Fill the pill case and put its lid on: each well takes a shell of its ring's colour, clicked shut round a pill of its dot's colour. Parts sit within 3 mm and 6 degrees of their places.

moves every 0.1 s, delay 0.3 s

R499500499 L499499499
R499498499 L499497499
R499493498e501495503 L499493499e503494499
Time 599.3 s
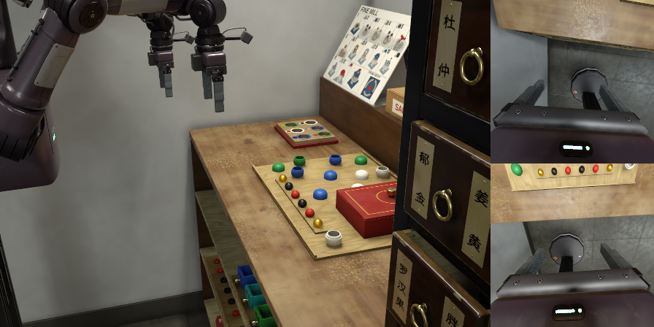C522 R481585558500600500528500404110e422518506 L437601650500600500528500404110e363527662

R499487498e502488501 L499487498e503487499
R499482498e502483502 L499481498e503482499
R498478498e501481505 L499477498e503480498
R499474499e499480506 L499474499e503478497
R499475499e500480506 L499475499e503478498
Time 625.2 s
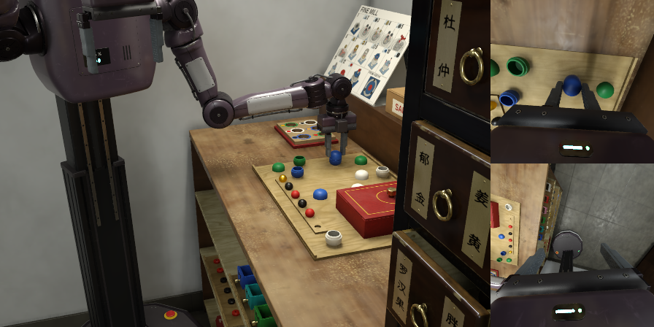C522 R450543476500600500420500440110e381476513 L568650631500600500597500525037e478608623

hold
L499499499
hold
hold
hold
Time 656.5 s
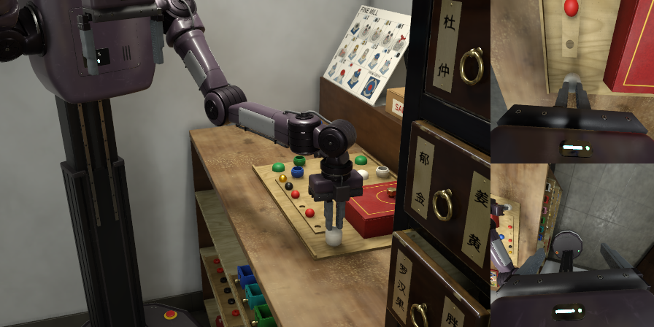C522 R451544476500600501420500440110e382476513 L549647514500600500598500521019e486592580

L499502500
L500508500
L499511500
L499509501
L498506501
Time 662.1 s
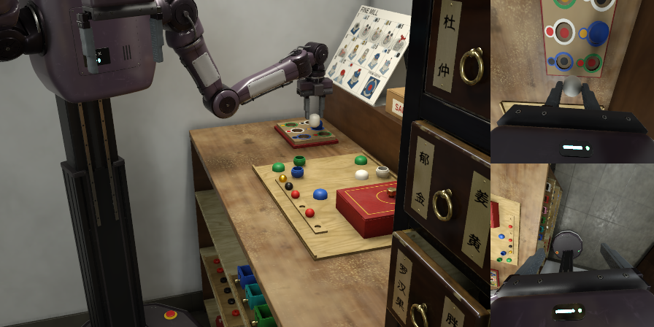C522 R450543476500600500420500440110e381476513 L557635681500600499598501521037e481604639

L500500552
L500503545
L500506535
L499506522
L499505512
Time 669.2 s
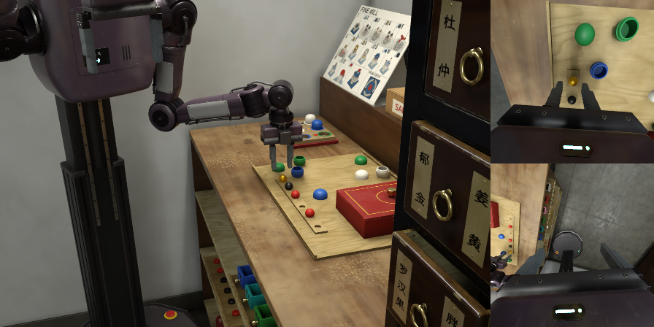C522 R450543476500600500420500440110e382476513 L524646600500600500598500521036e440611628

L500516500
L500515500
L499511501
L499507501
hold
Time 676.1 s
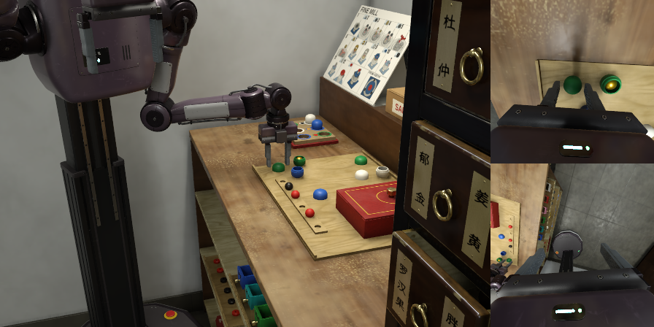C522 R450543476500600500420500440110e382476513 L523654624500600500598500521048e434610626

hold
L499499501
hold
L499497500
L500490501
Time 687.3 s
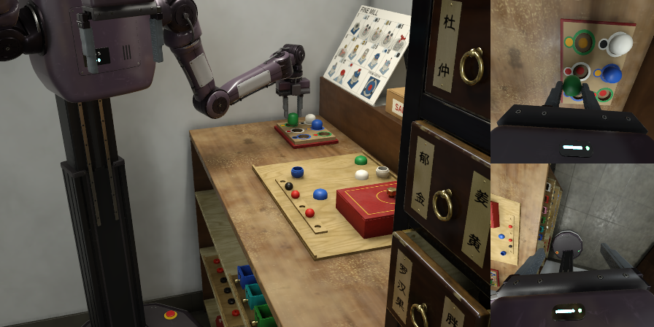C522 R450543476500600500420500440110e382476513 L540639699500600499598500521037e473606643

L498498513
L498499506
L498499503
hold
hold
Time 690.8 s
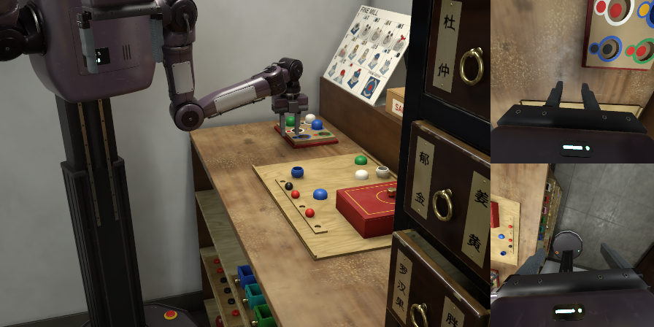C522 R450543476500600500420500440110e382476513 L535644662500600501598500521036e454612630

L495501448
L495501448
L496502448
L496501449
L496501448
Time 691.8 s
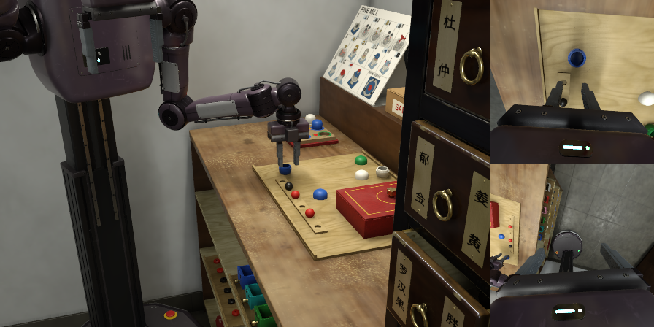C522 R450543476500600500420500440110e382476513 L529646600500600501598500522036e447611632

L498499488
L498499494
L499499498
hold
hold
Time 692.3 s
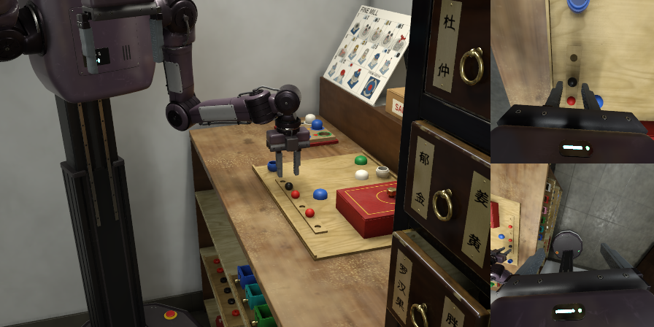C522 R450543476500600500420500440110e381476513 L527646586500600500598500521036e452612631

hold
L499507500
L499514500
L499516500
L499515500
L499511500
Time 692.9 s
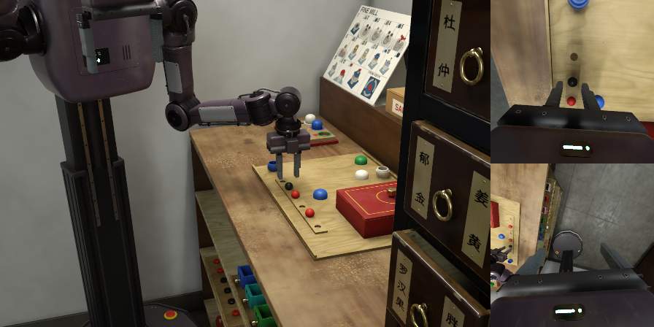C522 R450543476500600500420500440110e381476513 L528649586500600500598500521036e452612631

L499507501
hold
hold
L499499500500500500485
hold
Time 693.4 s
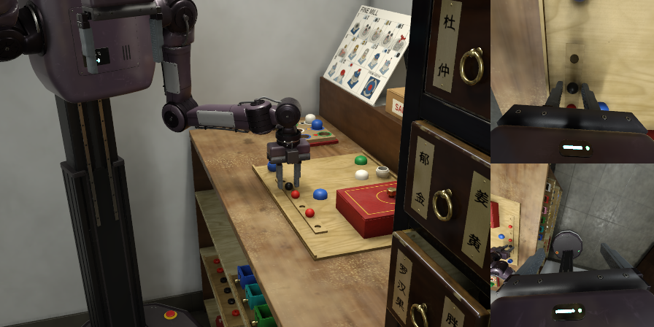C522 R450543476500600500420500440110e381476513 L528655586500600500598500521036e450612629

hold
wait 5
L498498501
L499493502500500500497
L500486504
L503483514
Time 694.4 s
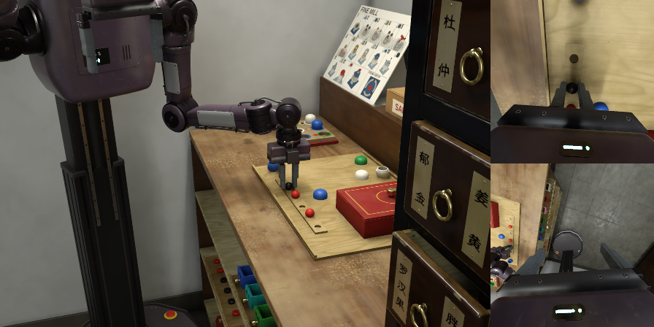C522 R450543476500600500420500440110e381476513 L528655586500600500598500521023e450612629

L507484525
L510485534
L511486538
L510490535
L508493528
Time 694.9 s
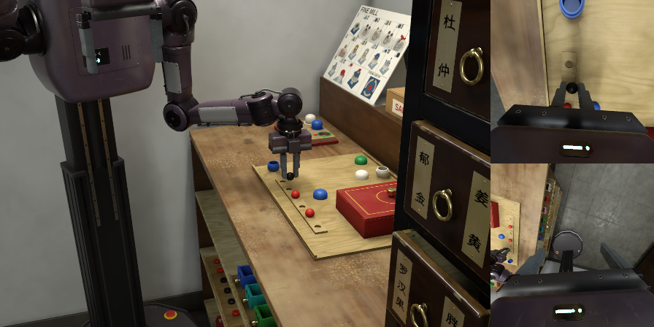C522 R450543476500600500420500440110e381476513 L530649592500600500598500521023e451612630

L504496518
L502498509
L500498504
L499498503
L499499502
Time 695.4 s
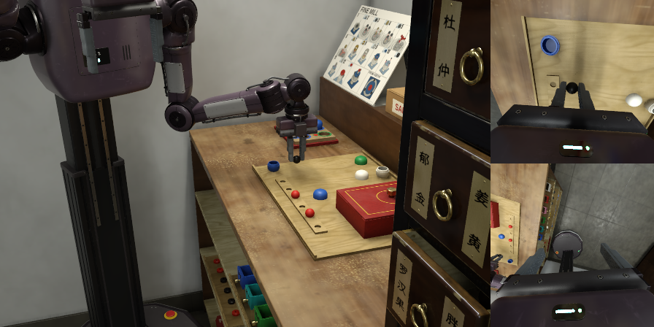C522 R450543476500600500420500440110e382476513 L535644608500600500598500522023e452612630

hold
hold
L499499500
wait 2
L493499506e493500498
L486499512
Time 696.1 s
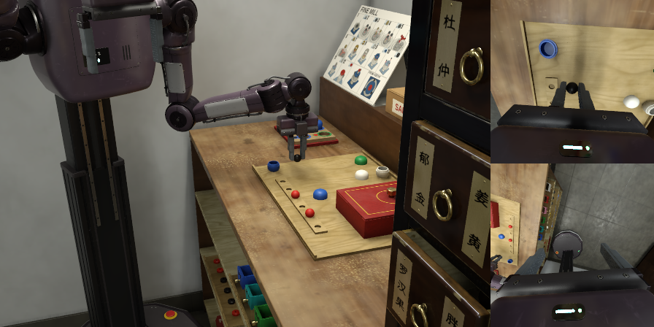C522 R450543476500600500420500440110e382476513 L536644610500600500598500521023e452612630

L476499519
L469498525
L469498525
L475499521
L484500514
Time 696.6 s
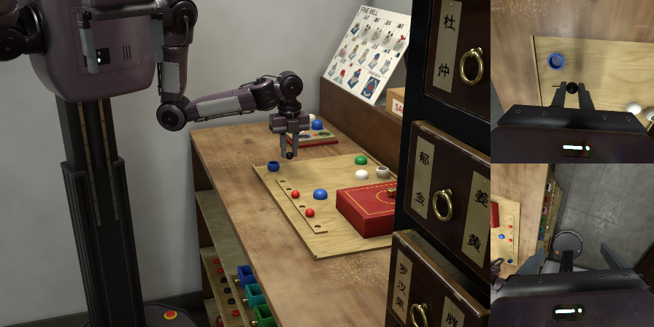C522 R450543476500600500420500440110e381476513 L529644616500600500598500521023e445611631

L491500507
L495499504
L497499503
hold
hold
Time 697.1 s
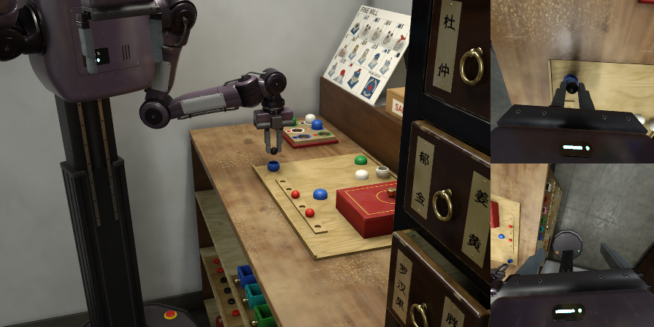C522 R450543476500600500420500440110e382476513 L519644625500600500598500521023e432609630

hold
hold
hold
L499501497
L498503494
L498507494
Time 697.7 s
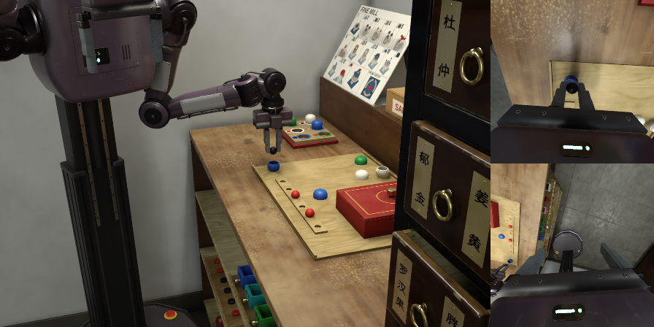C522 R450543476500600500420500440110e382476513 L519644625500600500598500521023e432609630

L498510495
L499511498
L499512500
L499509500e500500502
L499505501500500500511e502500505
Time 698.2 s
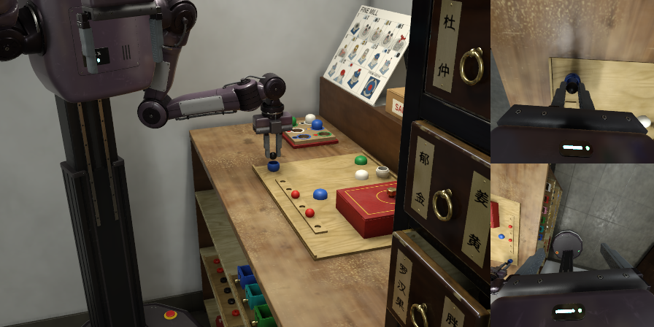C522 R450543476500600500420500440110e382476513 L519647622500600500598500521023e431609630

L499502501e502500504
L499500500
hold
L500498500
L501494497
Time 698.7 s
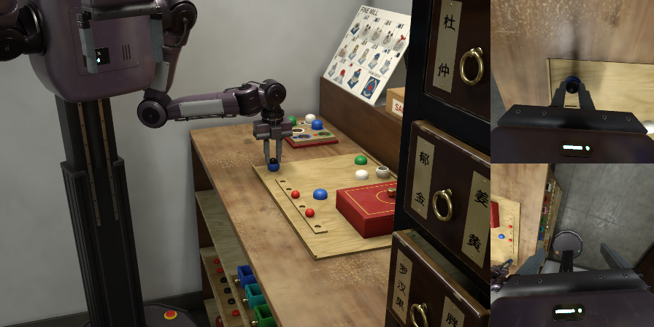C522 R450543476500600500420500440110e382476513 L519651622500600500598500521023e431608630

L505490492500500499514
L512491481
L519495469
L525497461
L528498457
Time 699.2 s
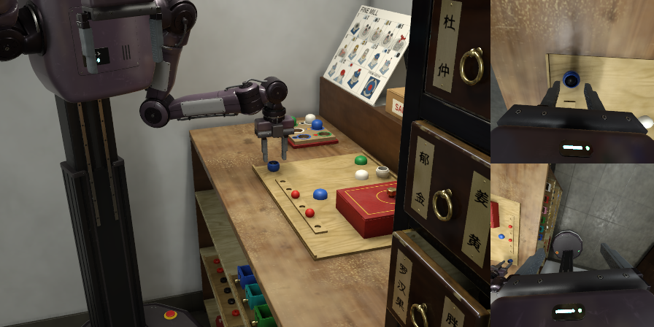C522 R450543476500600500420500440110e382476513 L520649621500600500598500522047e433609632

L528498457
L527498458
L526497458
L525497459
L522498465
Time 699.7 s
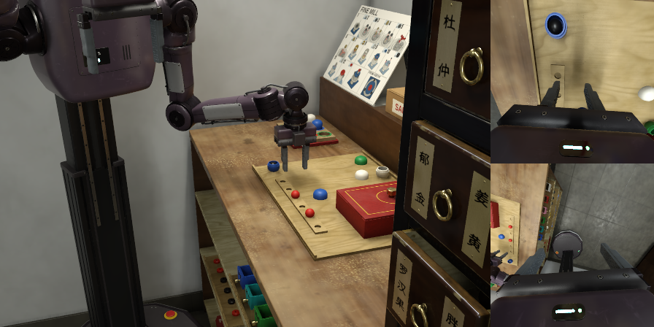C522 R450543476500600500420500440110e382476513 L535647597500600501598500521048e452611631

L517498472
L510498482
L505498490
L502499496
L500499499
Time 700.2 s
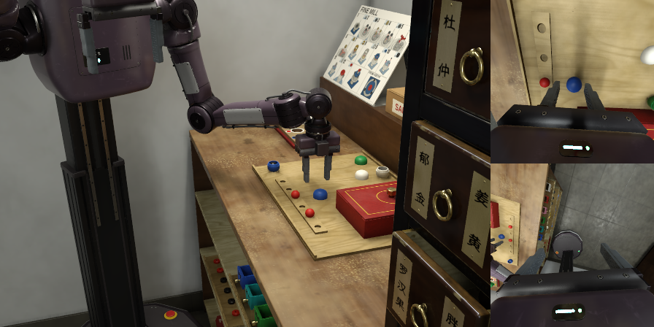C522 R450543476500600500420500440110e381476513 L547647577500600501598500522048e470610620

hold
L499499499
hold
hold
hold
L499506501
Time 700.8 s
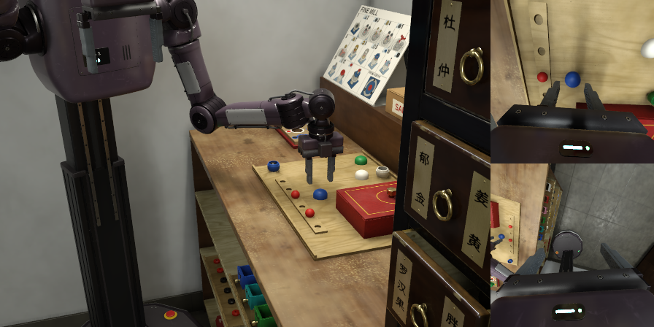C522 R450543476500600500420500440110e381476513 L548647575500600500598500522048e472610618

L499514501500500501500
L498517501
L499516500
L499512500
L499506500
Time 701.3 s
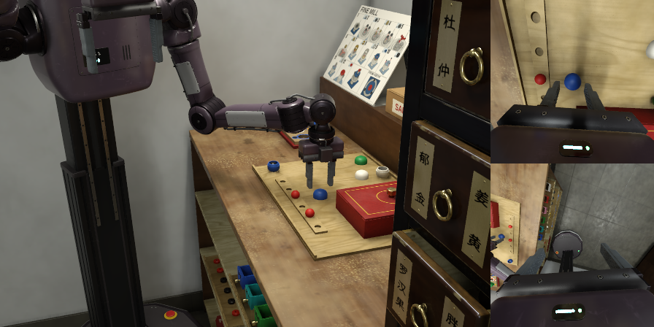C522 R450543476500600500420500440110e381476513 L548651575499600500598501522048e471610617

L498502500
hold
hold
L499499501499500499488
hold
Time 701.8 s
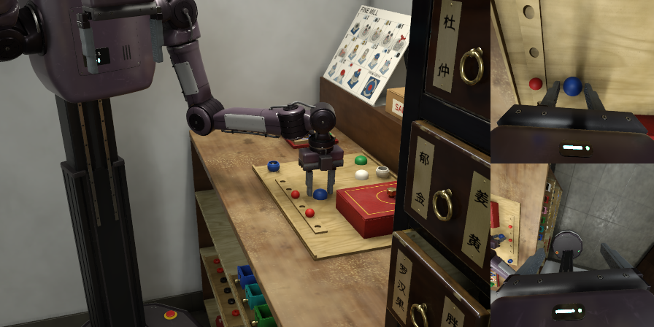C522 R450543476500600500420500440110e381476513 L548656575499600500598501522048e470610616

L499499500500500500500
hold
hold
hold
L498497501
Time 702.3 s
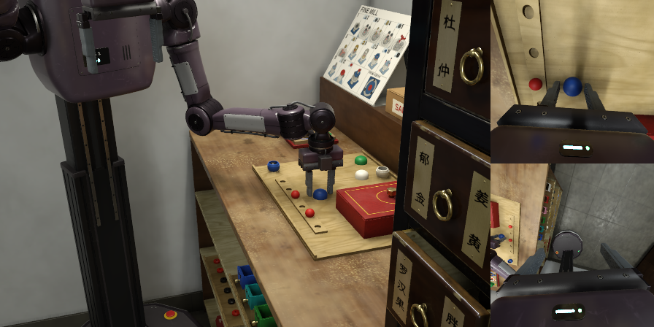C522 R450543476500600500420500440110e381476513 L548656575500600500598500522048e469610616

L498491501500500500497
L497486503
L492485511
L486486521
L479488531
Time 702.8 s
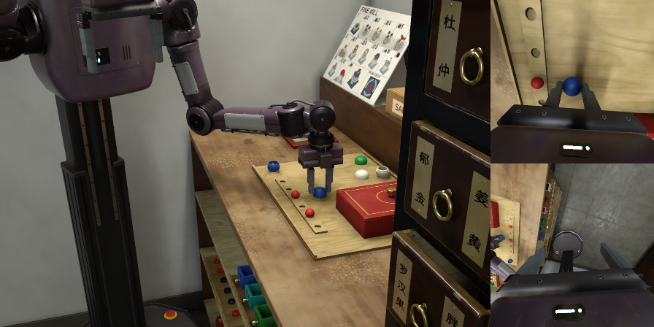C522 R450543476500600500420500440110e381476513 L548655576500600500598500521037e469610616

L474490538
L473491541
L473491541e469501516
L473491540
L473491540
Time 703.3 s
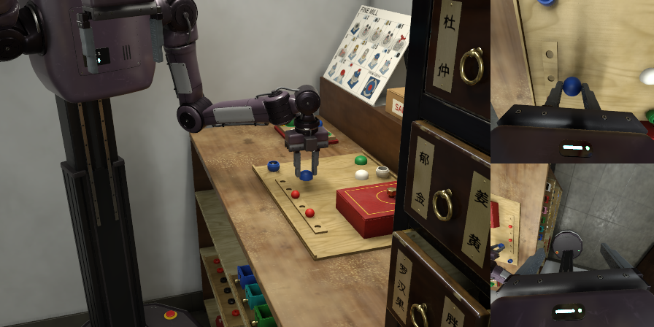C522 R450543476500600500420500440110e381476513 L539647591500600500598500521037e461612626

L473491540
L474492538
L478493532
L483495525
L489497517
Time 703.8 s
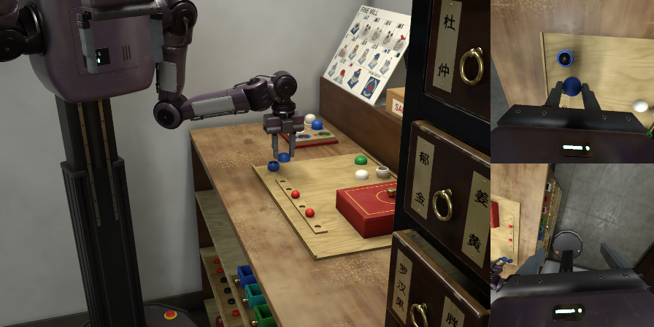C522 R450543476500600500420500440110e382476513 L525643614500600499598500521037e443611634

L494498509
L497499504
L498499503
L498499502
L498499501
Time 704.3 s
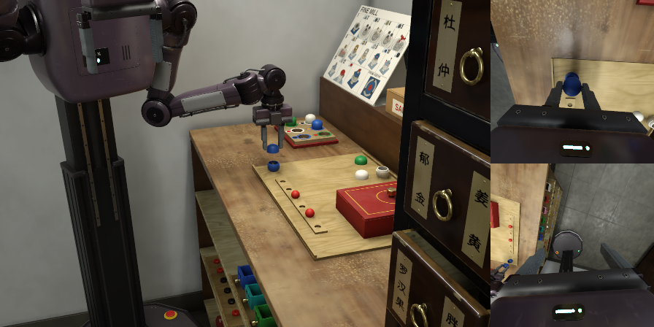C522 R450543476500600500420500440110e382476513 L519641624500600500598500521037e433609634

hold
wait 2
L499502498
L500505496
L500509496
L500513496
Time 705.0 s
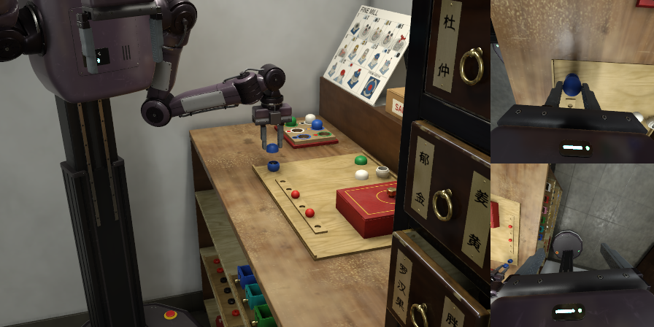C522 R450543476500600500420500440110e382476513 L518641625500600500598501521037e433609634

L499513497500500499500
L499511499
L499508500
L499505501
L499504501
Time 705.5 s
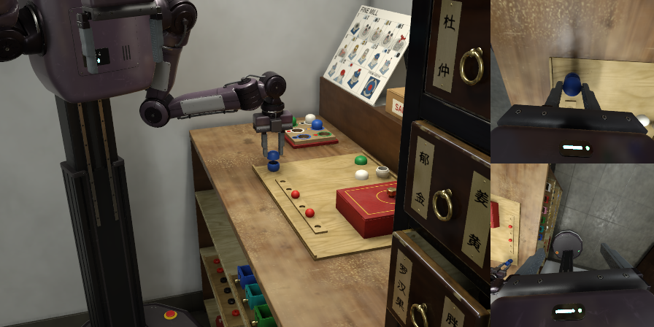C522 R450543476500600500420500440110e382476513 L519646623500600500598500521037e432609633

L499503500
L499503500
hold
L499501501
hold
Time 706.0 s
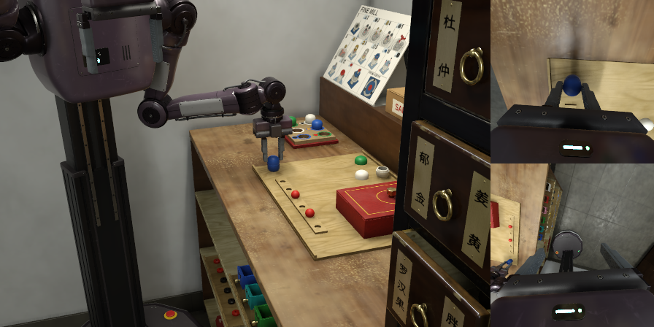C522 R450543476500600500420500440110e382476513 L519650623500600500598500521037e431609631

hold
hold
L499499500500500500509
hold
hold
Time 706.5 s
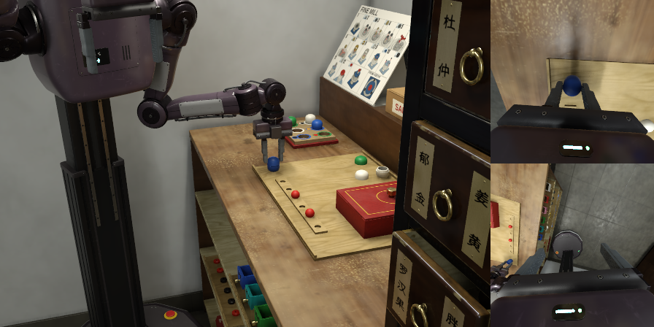C522 R450543476500600500420500440110e382476513 L519651623500600500598500521037e431609631

hold
hold
hold
L499495500500500500474
L498486500
L498484500500500500468
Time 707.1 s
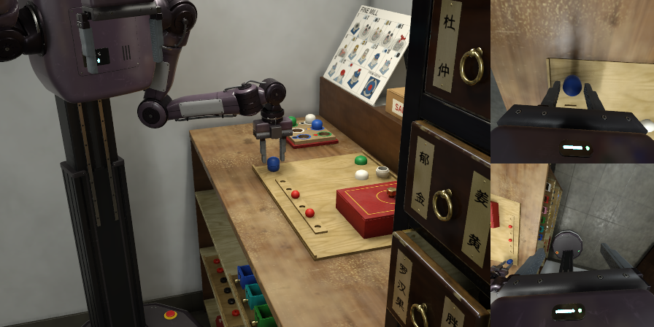C522 R450543476500600500420500440110e382476513 L519651622500600500598500521046e431609631

hold
hold
L499500500
hold
hold
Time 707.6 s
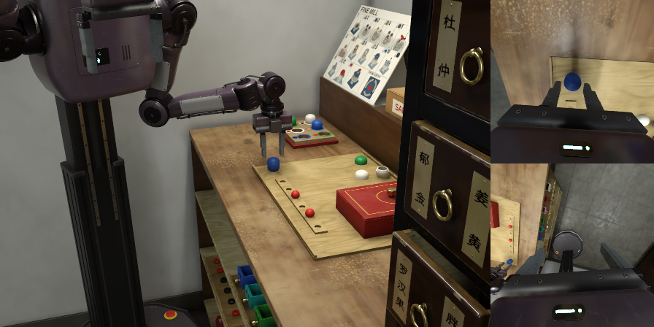C522 R450543476500600500420500440110e382476513 L519646622500600500598500521036e432608633

L499502501
L499506501
L499508500
L499509500
L499513500
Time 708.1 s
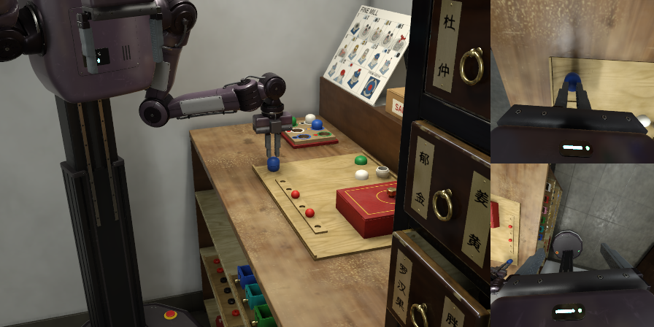C522 R450543476500600500420500440110e382476513 L519647622500600500598500521014e432609633

L499515501
L499517501
hold
L499514501
L499507501
